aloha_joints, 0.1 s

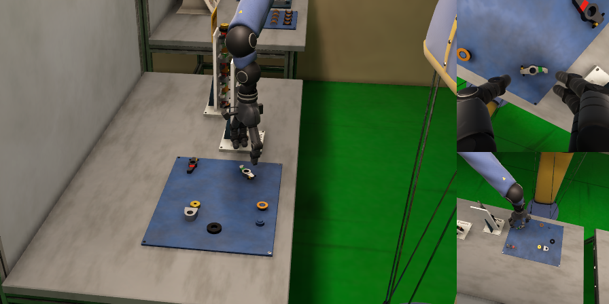R joints 83 42 -124 106 -54 -15 -142, 628 -269 94, 0 0 -100, 39 -92 0, 85, tips 0 -54 177, 15 53 178, -15 53 178. Torso joints 901. Base. Camera 667 1321 1022, 1 -86 -51, -100 -1 0
[1.456, 0.732, -2.173, 1.851, -0.935, -0.261, -2.482, 0.56, 0.000, -0.054, 0.177, 0.015, 0.053, 0.178, -0.015, 0.053, 0.178, 0.901, 0.000, 0.000, 0.000]

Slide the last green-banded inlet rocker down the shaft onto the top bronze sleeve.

[1.460, 0.707, -2.207, 1.832, -0.902, -0.254, -2.694, 0.56, 0.000, -0.054, 0.176, 0.015, 0.053, 0.178, -0.015, 0.053, 0.178, 0.900, 0.000, 0.000, 0.000]
